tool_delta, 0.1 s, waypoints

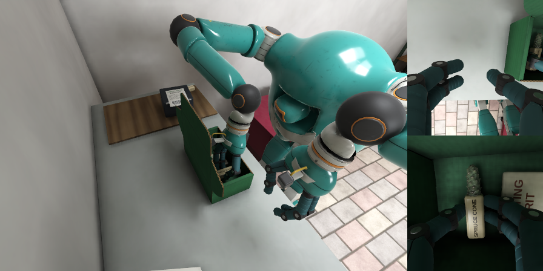R 61 502 361, -18 96 -22, -42 12 90, 21, tips 0 -19 146, 12 18 147, -12 18 147. L 155 395 212, -27 96 2, -42 -14 90, 29, tips 0 23 145, 12 -23 146, -12 -22 146. Base. Camera 530, 0 70 72, 100 0 0

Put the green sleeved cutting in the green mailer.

R500500500500500500499t500499500i500501500m500501500 L500500500500500499499t500500500i500500500m500500500 B500500500
